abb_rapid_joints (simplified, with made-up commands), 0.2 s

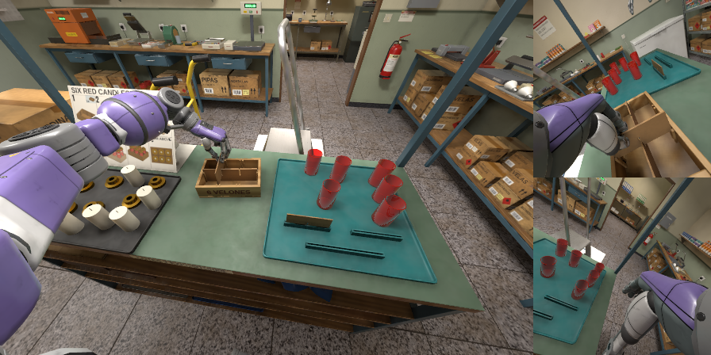R joints 122 91 -77 127 -97 80 -144, 400 -347 307, 0 0 -100, 100 0 0, 96, tips 15 -12 123, 21 106 124, 4 106 125, -13 107 122. L joints 89 53 -70 53 120 -76 -75, 549 339 101, -5 -12 -99, -39 92 -9, 0, tips 15 -40 124, 23 -52 125, 7 -53 125, -10 -43 56. Torso joints 477. Base. Camera 139 26 508, 66 23 -72, 32 -95 0
T_ROB_R: MoveAbsJ [122.4,91.3,-77.3,126.7,-96.7,80.1,-144.1], v10, fine, tool0;
T_ROB_R: g_MoveTo 96.0;
T_ROB_R: Set_thumb [15.0,-12.0,123.1];
T_ROB_R: Set_index [21.1,105.7,124.2];
T_ROB_R: Set_middle [4.0,106.3,125.3];
T_ROB_R: Set_ring [-12.5,106.7,121.6];
T_ROB_L: MoveAbsJ [88.6,52.9,-69.7,52.7,120.2,-75.8,-74.9], v10, fine, tool0;
T_ROB_L: g_MoveTo 0.0;
T_ROB_L: Set_thumb [14.7,-39.8,123.7];
T_ROB_L: Set_index [23.2,-51.8,125.4];
T_ROB_L: Set_middle [7.3,-52.8,124.6];
T_ROB_L: Set_ring [-10.1,-43.1,56.1];
Set_torso [476.9];
Set_base [0.0,0.0,0.0];

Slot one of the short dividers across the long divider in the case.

T_ROB_L: MoveAbsJ [87.8,53.2,-69.6,53.4,120.2,-75.0,-75.3], v30, fine, tool0;
T_ROB_L: Set_thumb [16.7,-60.7,114.7];
T_ROB_L: Set_index [21.1,-40.7,121.0];
T_ROB_L: Set_middle [5.9,-44.5,120.3];
T_ROB_L: Set_ring [-10.0,-43.1,56.1];
Set_base [-0.1,-0.2,0.0];
